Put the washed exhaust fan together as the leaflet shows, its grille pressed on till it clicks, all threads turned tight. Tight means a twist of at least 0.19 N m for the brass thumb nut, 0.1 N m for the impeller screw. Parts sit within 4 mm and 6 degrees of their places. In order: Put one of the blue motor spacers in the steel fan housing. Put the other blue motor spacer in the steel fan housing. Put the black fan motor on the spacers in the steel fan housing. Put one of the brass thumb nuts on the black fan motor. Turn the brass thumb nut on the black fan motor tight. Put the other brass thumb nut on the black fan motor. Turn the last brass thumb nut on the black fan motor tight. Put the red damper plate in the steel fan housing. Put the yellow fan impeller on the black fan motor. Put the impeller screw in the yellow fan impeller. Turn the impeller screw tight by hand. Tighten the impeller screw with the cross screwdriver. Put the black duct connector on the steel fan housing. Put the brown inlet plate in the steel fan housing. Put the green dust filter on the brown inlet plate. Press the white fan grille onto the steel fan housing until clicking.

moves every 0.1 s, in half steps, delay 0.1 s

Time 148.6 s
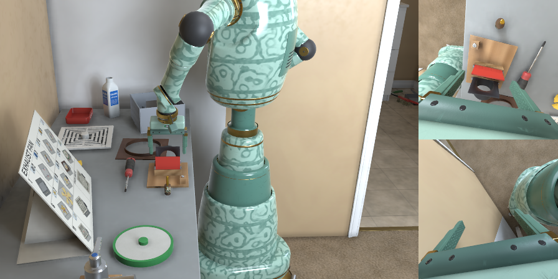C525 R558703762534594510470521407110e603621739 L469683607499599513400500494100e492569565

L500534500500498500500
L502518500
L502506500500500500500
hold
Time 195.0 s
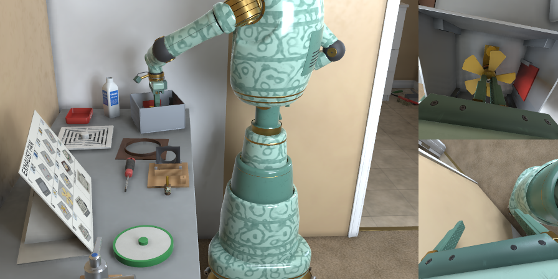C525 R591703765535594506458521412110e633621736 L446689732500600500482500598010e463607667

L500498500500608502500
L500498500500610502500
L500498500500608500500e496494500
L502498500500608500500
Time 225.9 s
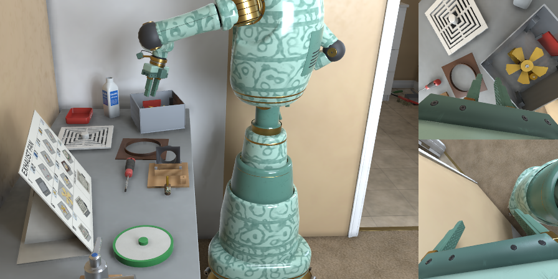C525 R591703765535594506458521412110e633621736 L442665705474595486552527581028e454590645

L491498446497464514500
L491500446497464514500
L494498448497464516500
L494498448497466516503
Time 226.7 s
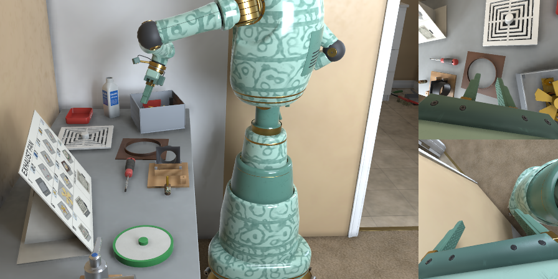C525 R591703765535594506458521412110e633621736 L438665682465587466497536593035e455588635

L496498448497464514500
L496498448497464514500
L496498448497466514500
L496498448497466514503
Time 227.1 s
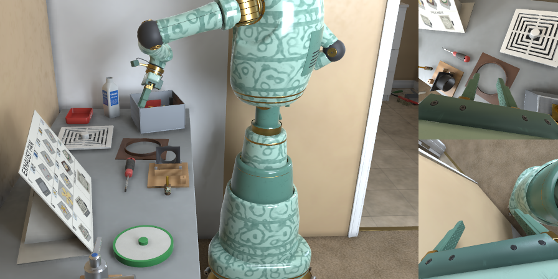C525 R591703765535594506458521412110e633621736 L437664671467583455469536588039e455586631

L496498448497464516500
L495498446497464516500
L495498446497464514500
L498498448497464514504
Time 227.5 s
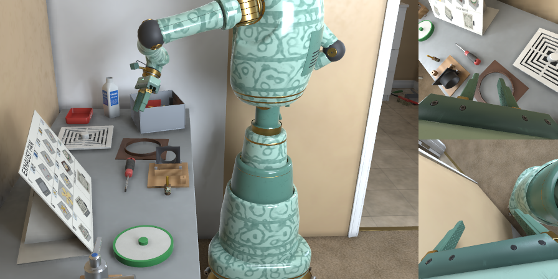C525 R591703765535594506458521412110e633621736 L436664659470578445443532576042e456585627

L498498448497464514500
L498498448497464514500
L498498448497466514500
L498498450497466514503
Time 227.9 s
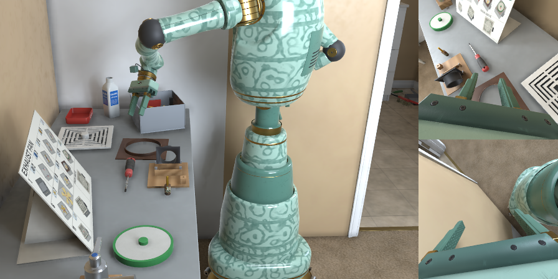C525 R591703765535594506458521412110e633621736 L436664648478574436422526557046e457584623

L498498450497464516500
L498498448497464516500
L498498450497464514500
L498498450497464514504
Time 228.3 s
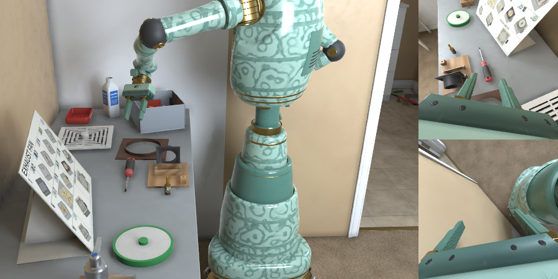C525 R591703765535594506458521412110e633621736 L435663637487571430407517534049e459583619

L498500450497466514500
L498500450499466516500
L500500450499466516500
L500514458497470512500
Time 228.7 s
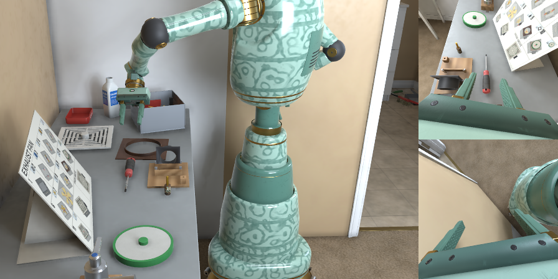C525 R591703765535594506458521412110e633621736 L434663626498569427401506509053e461582615

L499540470498476508500
L497566484500486506503
L500588494
L500584498
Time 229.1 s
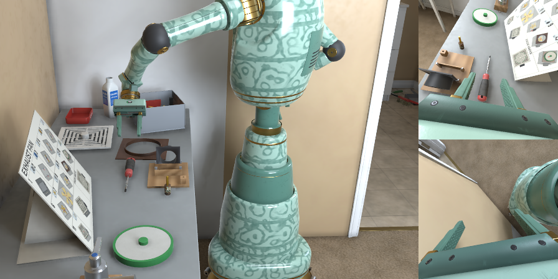C525 R591703765535594506458521412110e633621736 L434677620505568427400500493056e461589617

L500562500500502500500
L500534502
L502512502
hold
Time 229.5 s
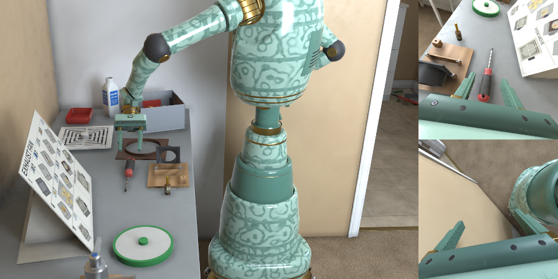C525 R591703765535594506458521412110e633621736 L434685620505568426400500493056e461595621

L500500500
hold
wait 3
L497526488
L497554476502502500495
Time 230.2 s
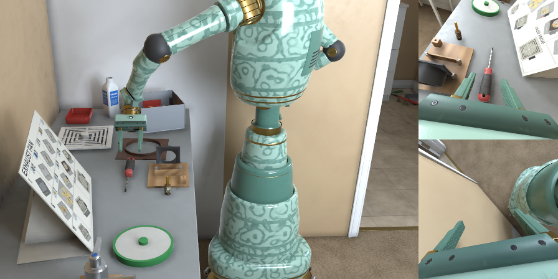C525 R591703765535594506458521412110e633621736 L434686620505568427400500494056e462595621

L499568476
L499568486e508542534
L500550494
L500526500
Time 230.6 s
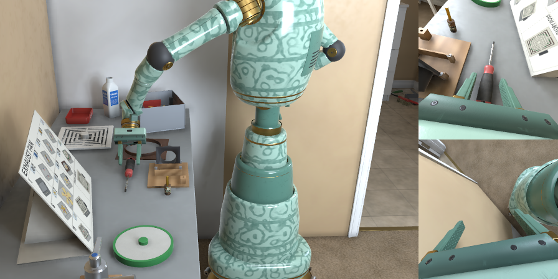C525 R591703765535594506458521412110e633621736 L434699616505568427400501494051e463603627

L500510502
hold
hold
hold
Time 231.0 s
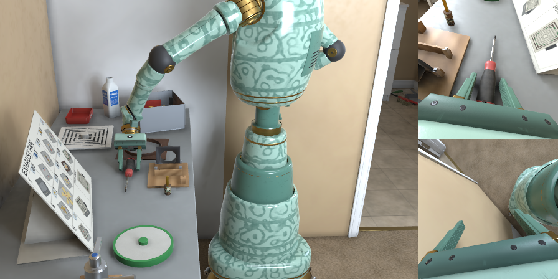C525 R591703765535594506458521412110e633621736 L434702616504568427400500495051e464606629

L500498500500500500464
hold
hold
hold
hold
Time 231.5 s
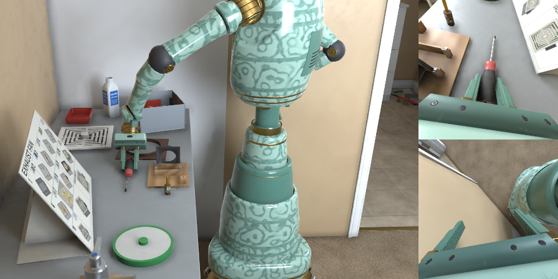C525 R591703765535594506458521412110e633621736 L434702616504569427400500495032e464606629

hold
L500470500
L500440504502500502500
L497432526510494506500
L492438550518490509500
